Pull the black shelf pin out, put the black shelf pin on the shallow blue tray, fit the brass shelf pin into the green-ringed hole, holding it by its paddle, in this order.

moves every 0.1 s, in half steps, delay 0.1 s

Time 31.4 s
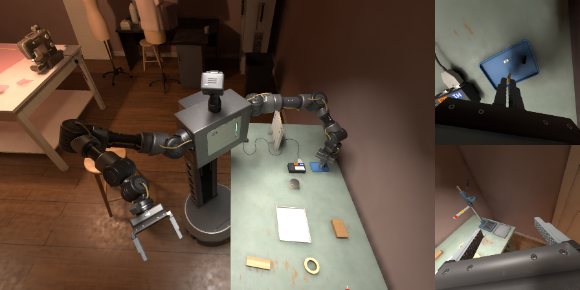C549 R460686301552537423416503445110e371646387 L677803471498600497579500438006e645698511

L497434501499498493500
L495422502499500488500e489460544
L492410503499500479500
L491404504498500472500
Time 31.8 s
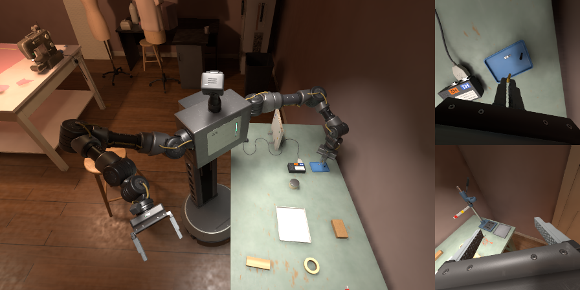C549 R460686301552537423416503445110e371646387 L676789471505600496579494439006e643690521

L489400504498500468500
L489398504497500467500
L489400504497500467500
L490404502497500467500
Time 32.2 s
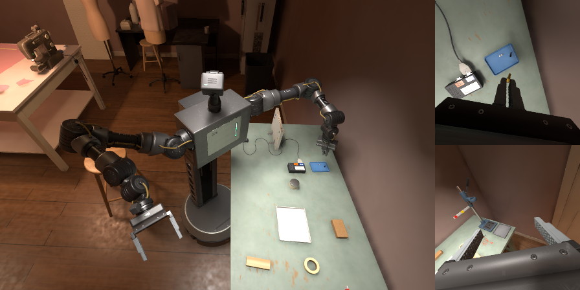C549 R460686301552537423416503445110e371646387 L674768471528596494575474439006e638687533

L493422501498498472500
L495444502498498481500e494478508
L497470501500500491500e497478501
Le499490502
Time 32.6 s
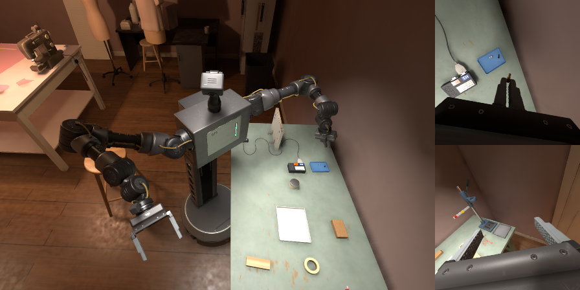C549 R460686301552537423416503445110e371646387 L672752472544589492570460441006e637684536

hold
hold
hold
hold
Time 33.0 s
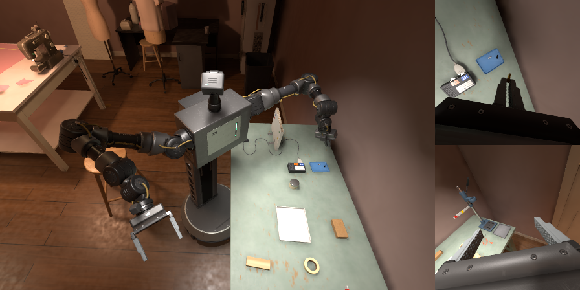C549 R460686301552537423416503445110e371646387 L672752472545589492569460440006e637684536

B500500502
B497500509
B494500520
R501498503 L500500504 B491500534
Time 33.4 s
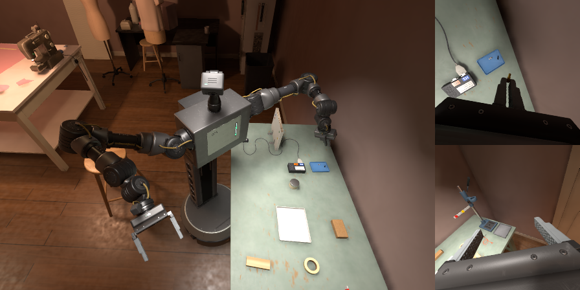C549 R463686301554537424418503443110e372646385 L671752476545589493571460441006e635684540

L499500506 B488499545
B484499554
R502500501 B481499563
L498498504 B479498572
